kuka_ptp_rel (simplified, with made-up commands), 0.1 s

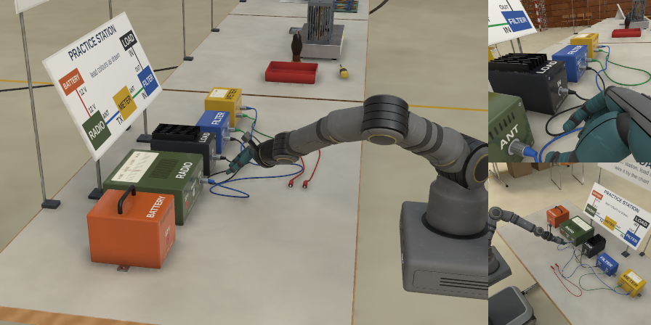R joints 137 -57 118 106 -2 -2 125, 613 -143 85, 77 2 -64, 2 -100 0, 17, tips 13 19 104, 13 60 105, 6 36 63. Torso joints 438. Base. Camera 296 1444 821, 16 -90 -41, -98 -18 1

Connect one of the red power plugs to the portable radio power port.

PTP_REL {A1 0.19, A2 0.08, A3 0.11, A4 -0.03, A5 -0.06, A6 -0.08, A7 -0.05}
GRIP(16.7)
SET_base({forward 0.0, left -3.8, turn_left 0.00})
